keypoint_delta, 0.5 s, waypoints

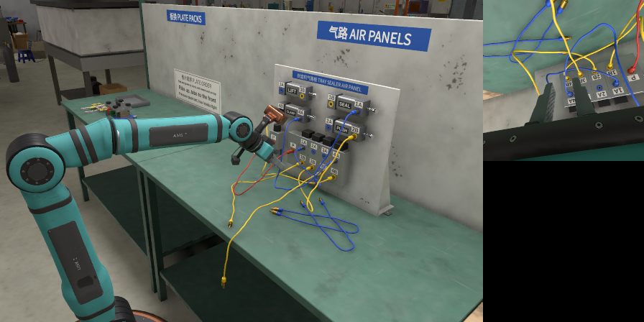R 123 534 1167, 63 71 33, -47 0 88, 28. Base. Camera 1597, 0 41 91, 100 0 0

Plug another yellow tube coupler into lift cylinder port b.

R500500500500500500500500500 B469487500
